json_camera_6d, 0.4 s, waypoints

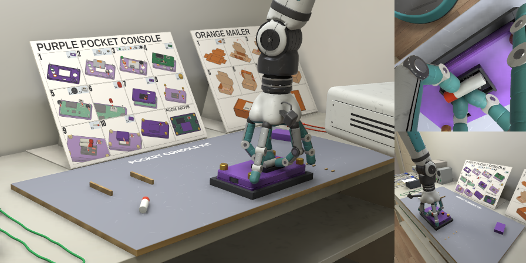R 151 66 1251, -2 97 25, -71 -19 68, 11, tips 0 -14 132, 95 -31 143, 8 11 133, -7 11 132, -89 -29 145. Base. Camera 424, 2 -97 -25
{"arm": {"position": [0.151, 0.066, 1.251], "rotation": [-0.706, 0.162, -0.689, -0.708, -0.186, 0.682], "gripper": 0.011, "thumb": [0.000, -0.014, 0.132], "index": [0.095, -0.031, 0.143], "middle": [0.008, 0.011, 0.133], "ring": [-0.007, 0.011, 0.132], "little": [-0.089, -0.029, 0.145]}, "base": [0.000, 0.000, 0.000]}

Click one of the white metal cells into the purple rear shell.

{"arm": {"position": [0.151, 0.067, 1.251], "rotation": [-0.706, 0.162, -0.689, -0.708, -0.187, 0.681], "gripper": 0.015, "thumb": [0.000, -0.017, 0.133], "index": [0.096, -0.032, 0.143], "middle": [0.009, 0.012, 0.133], "ring": [-0.008, 0.012, 0.133], "little": [-0.089, -0.029, 0.145]}, "base": [0.000, 0.000, 0.000]}
